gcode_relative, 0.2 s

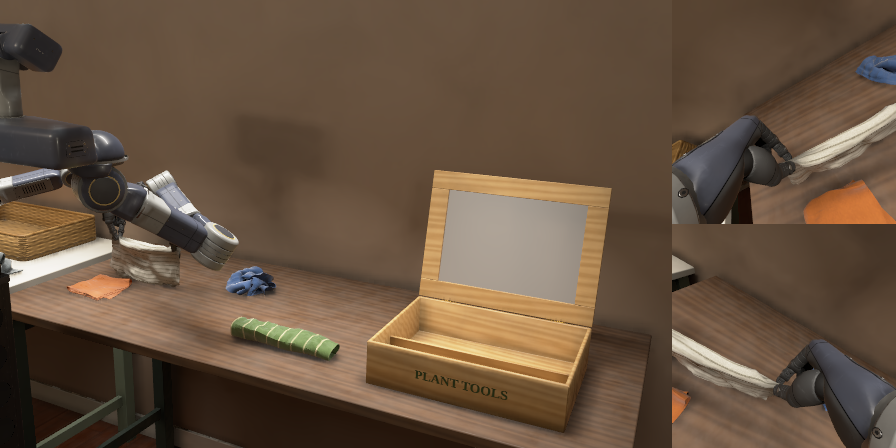R 513 -48 955, -1 19 -98, 100 1 -1, 0, tips 15 37 125, 17 52 126, 6 45 63, -10 43 57, -22 42 52. L 511 177 956, -1 -18 -98, -100 -1 1, 0, tips 16 -36 125, 17 -51 125, 7 -45 63, -10 -43 56, -22 -41 51. Base. Camera -999 -1355 1538, 86 45 -25, 47 -88 2

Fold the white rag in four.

T1 G91 G1 X12.6 Y-0.6 Z-9.6 A0.3 B1.9 C-0.1 S0.0
T2 G91 G1 X12.5 Y0.5 Z-9.6 A-0.2 B2.0 C0.0 S0.0
